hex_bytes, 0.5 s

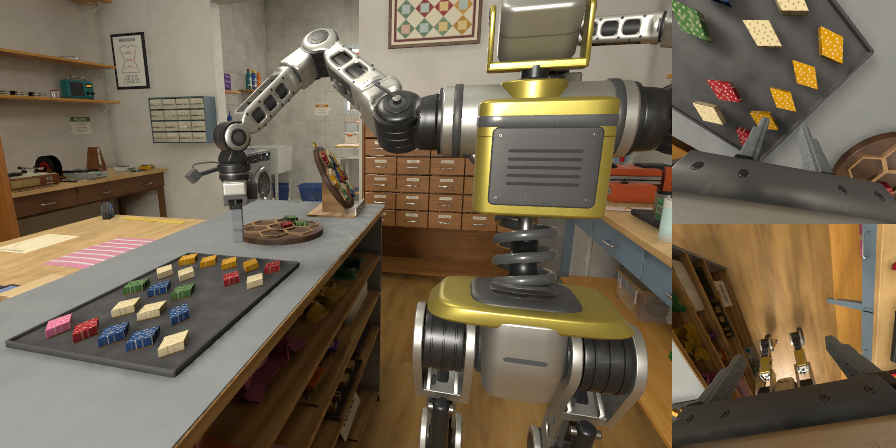R 515 18 1045, 0 100 0, 96 0 -29, 110. L -216 235 889, 0 100 0, -20 0 98, 41. Base. Camera 313, 0 24 97, 100 1 0

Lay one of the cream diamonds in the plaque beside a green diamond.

800800800800800800000B412D47D57FC7FD655A09800800800
